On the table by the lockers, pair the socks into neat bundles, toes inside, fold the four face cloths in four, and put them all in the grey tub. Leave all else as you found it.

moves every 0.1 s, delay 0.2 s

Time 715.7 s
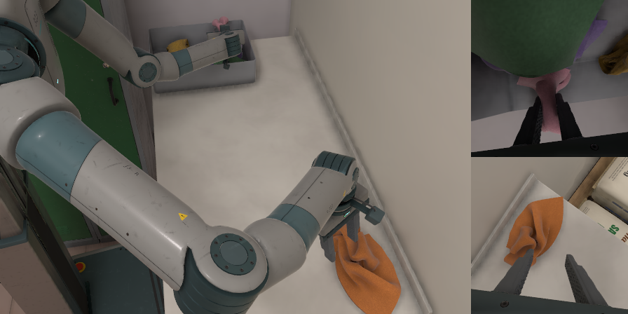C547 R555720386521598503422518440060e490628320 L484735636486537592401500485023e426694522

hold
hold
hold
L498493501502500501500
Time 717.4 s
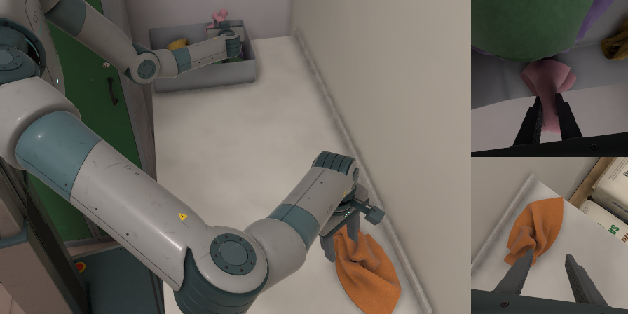C547 R555720386521598503422518440060e490628320 L483729640486526596401499485023e425693526

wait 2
L498499501500500500510
L498499501500500500504
L499500498
L500501494
L501502490499500500500
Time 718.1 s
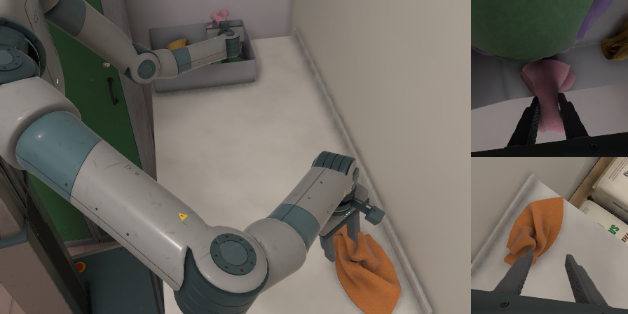C547 R555720386521598503422518440060e490628320 L483729640485526595401500485029e425693527

L501502487498500500500
L501502486498500499500
L501502486497500499500
L501501487497500499500
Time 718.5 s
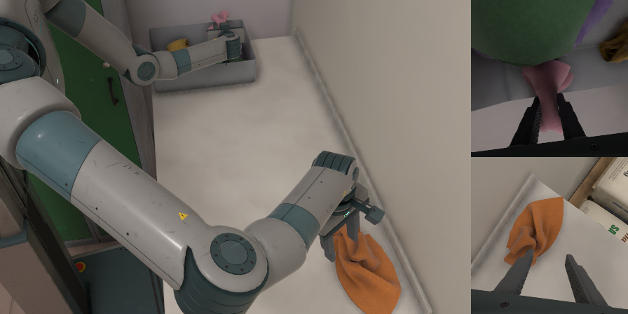C547 R555720386521598503422518440060e490628320 L483730638485527595401499485029e425694525

L502503486497500499500
L502504486496500499500
L501505487496499499500
L500504490496499500500
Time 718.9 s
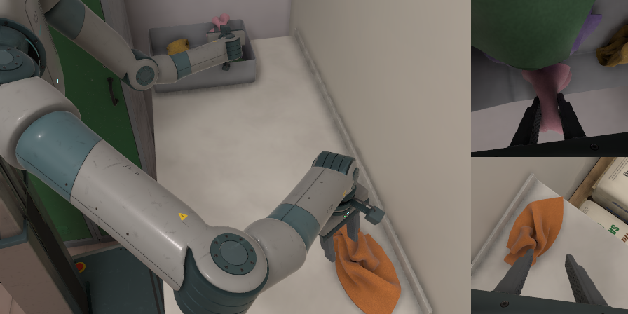C547 R555720386521598503422518440060e490628320 L484731633486530594401500485029e425695521

hold
L499501497499500500500
hold
hold
